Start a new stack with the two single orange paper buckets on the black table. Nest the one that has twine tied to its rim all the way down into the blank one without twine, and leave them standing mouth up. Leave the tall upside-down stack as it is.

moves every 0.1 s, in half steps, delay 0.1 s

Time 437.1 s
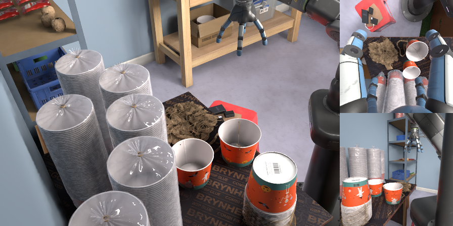C540 R557660541500600500475500403150t500414647i586500647m500586647r414500647e622619481

hold
R498508489497504499500t500506500i494500500m500494500r506500500
R496518474495510499500t500512500i489500500m500489500r511500500
R493536448492516498500t500511500i489500500m500489500r511500500
R492552426489522497500t500509499i490500499m500490499r510500499
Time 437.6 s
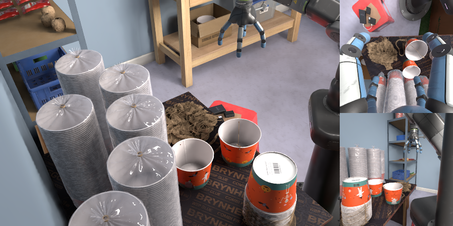C540 R556662538500600498472498404138t500423647i577500647m500577647r423500647e622620480

R490566411486528496500t500506500i489500500m500489500r511500500
R488574405485532497500t500505500i489500500m500489500r511500500
R488580405482534497500t500505500i488500500m500488500r512500500
R489584407480536498500t500507500i489500500m500489500r511500500
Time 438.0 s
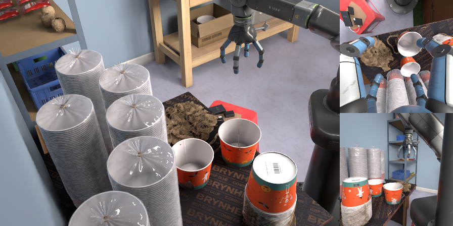C540 R554675521501599489455491411116t500432647i564500647m500564647r436500647e623624472

R490588411479536496500t500508500i489500500m500489500r511500500
R490592416479536496500t500508500i495500500m500495500r505500500
R491596422482536497500t500509500i495500500m500495500r505500500
R492600426482534497500t500509500
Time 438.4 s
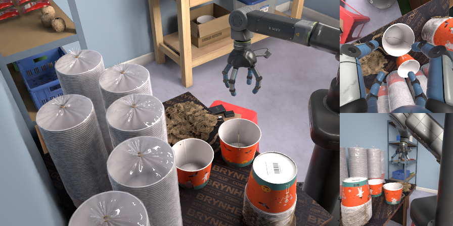C540 R552691504500597476435482426096t500441647i553500647m500553647r447500647e625630464

R493604432485530497500t500499500i495500500m500495500r505500500
R494604443487524498500t500508499i483500497m500483497r517500497
R495592456490518499500t500501500i499500500m500499500r501500500
R497572472495512499500t500510499i493500499m500493499r507500499
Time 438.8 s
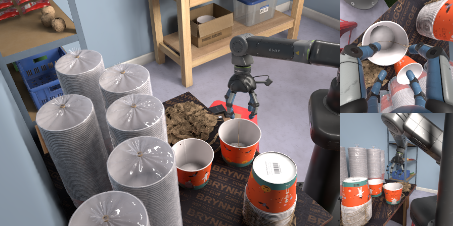C540 R551710492496595468423477441078t500449646i543500646m500543646r457500646e625636458

R498544485t500500501i508500501m500508501r492500501
Rt500499500
Rt500497500
hold
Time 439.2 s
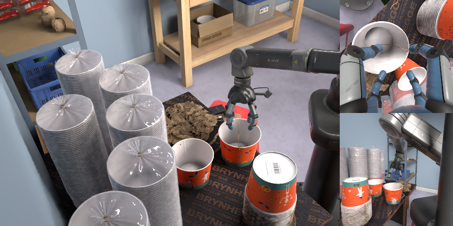C540 R551718489496594466420476444082t500450647i548500647m500548647r452500647e624639456

hold
R500502500t500501500i499500500m500499500r501500500
R500518500t500505500i495500500m500495500r505500500
R502538499
R502564499t500505500i495500500m500495500r505500500
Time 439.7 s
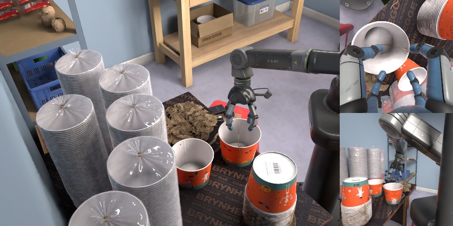C540 R551720489496594466420476444079t500453647i547500647m500547647r453500647e624639456

R502582499t500501500i498500500m500498500r502500500
R501592497t500506499i491500498m500491498r509500498
R500590500t500502500i498500500m500498500r502500500e473542490
R500574500t500504499i494500499m500494499r506500499
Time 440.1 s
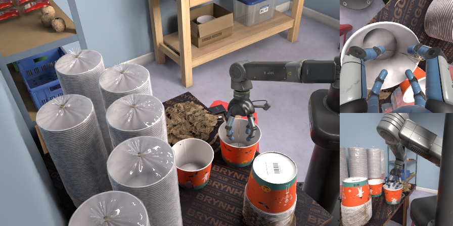C540 R551735489496594466420476444067t500458646i541500646m500541646r459500646e620644455

R501556502t500499501i502500501m500502501r498500501
R500530500
hold
hold
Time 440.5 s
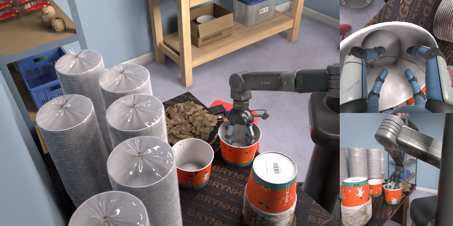C540 R551744489496594466420476444068t500457647i541500647m500541647r459500647e617649454

hold
Rt500495500i506500500m500506500r494500500
Rt500491500i510500500m500510500r490500500
hold
hold
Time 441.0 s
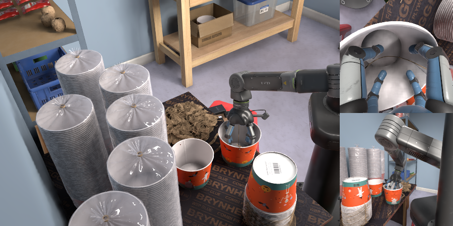C540 R551744489495594466420476444081t500451647i548500647m500548647r452500647e617650454

Rm500503500
Rt500498500i503500500
Rt500498499m500504500
Ri503500500
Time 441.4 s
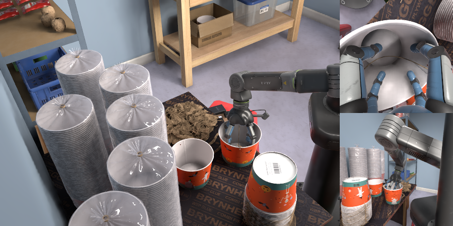C540 R551744489495594466420476444085t500449647i550500647m500550647r449500647e617650454

Rt500498499i503500500m499505500
Ri504500500m499506500r499500500
Rt500497500
Rt500496500m499507500
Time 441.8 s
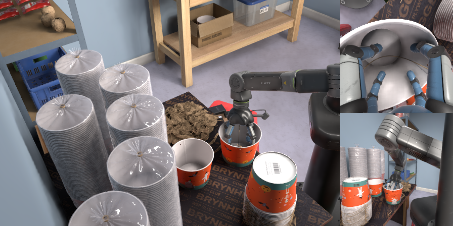C540 R551744489495594466420476444083t500449646i551500647m501549647r448500647e617650454

Ri504501500m499508500
Ri505501500
Rm498509500
Rt500496500m498509499r498500500
R500498500m498510499
R500484500i506501500
R500464500m498511500
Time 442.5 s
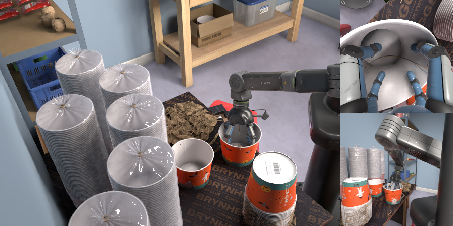C540 R551744489496594466420476444085t500448647i551500647m500549646r448500647e617650454

R500434500m498512500
R499410498t500497499
R496390498m498512499
R490384494i507501499m498513499
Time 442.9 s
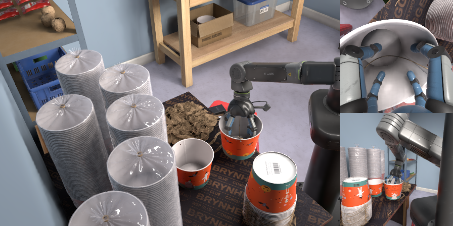C540 R551731489495594466420476444085t500448647i551500647m500550647r448500647e620645455

R474388487
R455398475m498514499
R430422464i508500500
R412446457t500495499m498515499
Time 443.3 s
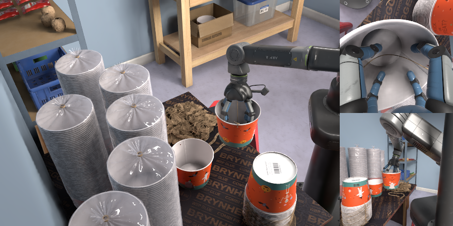C540 R545711486495594467420476444085t500449646i551501646m500550647r448500647e624638457

R399474450498500501500i508500500
R394492446i508500500
R393504444t500494500m498516499
R393506444i509500500
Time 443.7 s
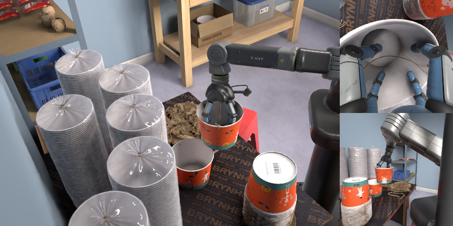C540 R527706477496594467420477444084t500449646i551500646m500550647r448500647e615641461

R397508447t500494500m498517499
R403508450i509499500r499500499
R421506460t500495499m498518499
R442504472
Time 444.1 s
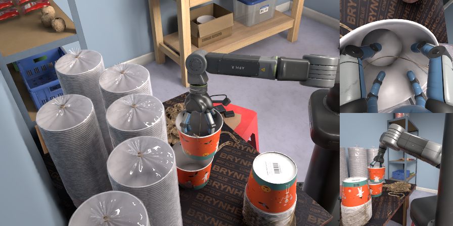C540 R508707467496594467420477444086t500448647i551500647m500550647r449500646e602650468

R468502484i509499500m498518499
hold
Rm498519498r497500500
hold
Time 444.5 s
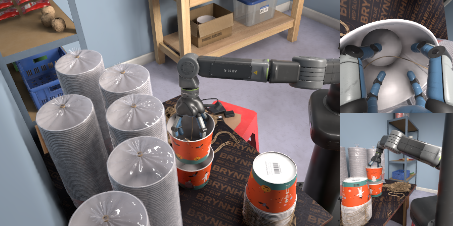C540 R502707464495594466420476444086t500448647i552500647m500550647r449500646e596654473

Rr496500500
Ri509499500m498520498
Rt500494499
R500502500
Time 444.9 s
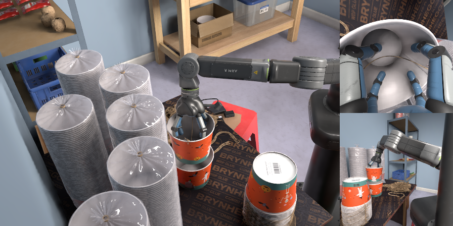C540 R502707464495594466420476444086t500448647i552500647m500550647r449500646e596654472

R500514500i510498500r496500500
R500530500m498521498
R499554498t500493500
R500572500
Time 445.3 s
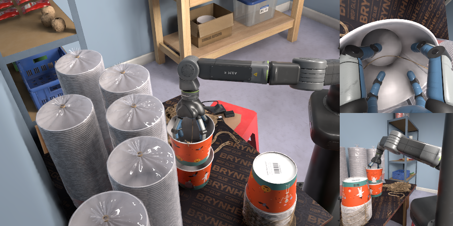C540 R502711464495594466421476444086t500448646i552500647m500550647r448500647e596655472

R500586500m498522498
R499590503i509498499
R498590501t500495499
R500584500e494524497
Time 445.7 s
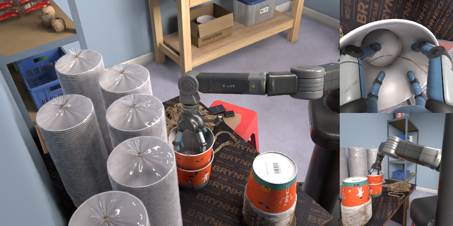C540 R502726464495594466421476444088t500447647i552500647m500551647r448500647e595661469

R500568500t500496499m498523497e495508503
R501548502e494502506
R500534500e497506502
R500528500t500495499
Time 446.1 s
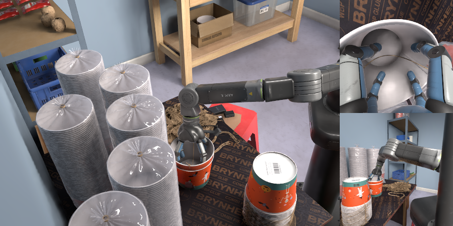C540 R502738464495594466421476444087t500448647i552500647m500551647r448500647e594664469

R500520500m498523497
hold
Rt500495499i509498499
Rm498524497
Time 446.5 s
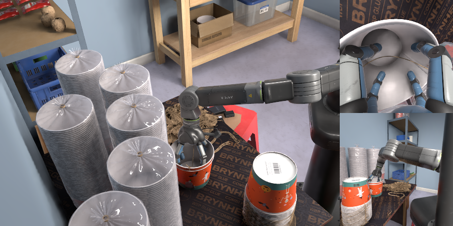C540 R502740464495594466421476444087t500448647i552500647m500551647r448500647e594665469

hold
Rt500494499
Rt500501500i501499500m499508500r502500500
R502506499t500504500i496500500m499498500r505500500
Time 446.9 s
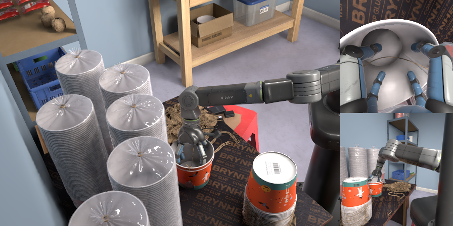C540 R502740464495594466421476444086t500449646i552500647m500551647r448500647e594665469

R502502499t500505500i495500500m499496500
Rt500505500i495500500m499495500r505500500
R500494500t500504500i495500500m500495500r505500500
R500480500t500501500i499500500m500498500r501500500
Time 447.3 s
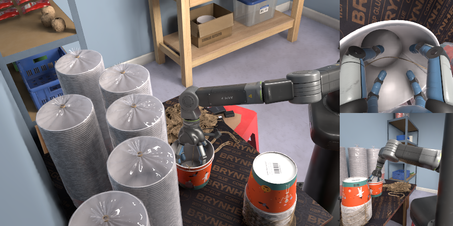C540 R502741464495594466421476444076t500455647i547500647m500547647r453500647e594665469

R500460500t500510498i486500497m500486497r514500497
R500434500t500501500i497500500m500498500r502500500
R500414500t500505499i492500499m500492498r508500498
R500398500t500496501i504500501m500504501r496500501
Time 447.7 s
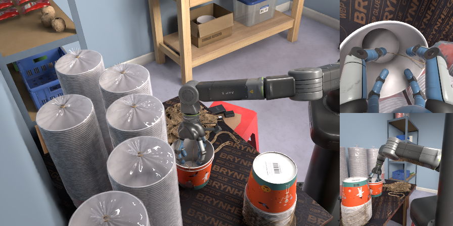C540 R502732464495594466421476444064t500460646i540500646m500539646r461500646e595663469

R501392506e506454518
R501392522e504452526
R505400544
R509420562
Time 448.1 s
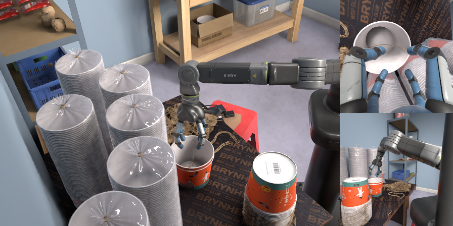C540 R503712466495594466420476445069t500457647i543500646m500542647r458500646e596654472

R512440572
R510460568
R508472553
R505488532
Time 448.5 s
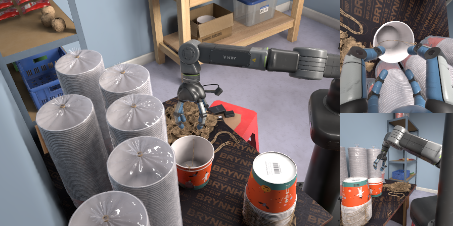C540 R504702479495594466421476444069t500457647i543500646m500542647r458500647e596648476

R503494512
hold
hold
hold
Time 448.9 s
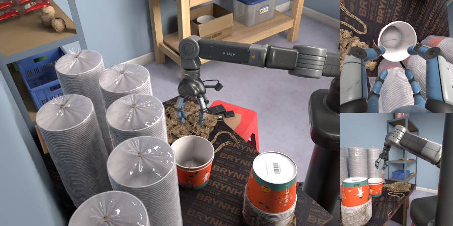C540 R505700481495594466421476444069t500457647i543500646m500542647r458500647e596647478

hold
hold
hold
hold
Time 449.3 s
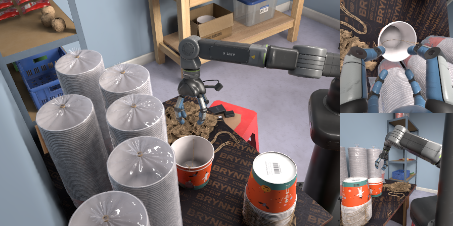C540 R505700481495594466421476444069t500457647i543500646m500542647r458500647e596647478

hold
hold
hold
hold
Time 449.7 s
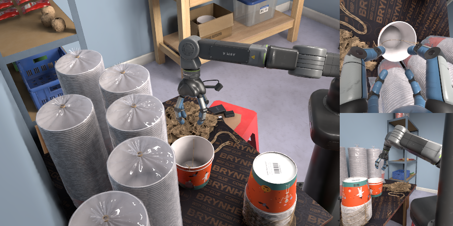C540 R505700481495594466421476444069t500457647i543500646m500542647r458500647e596648478

done
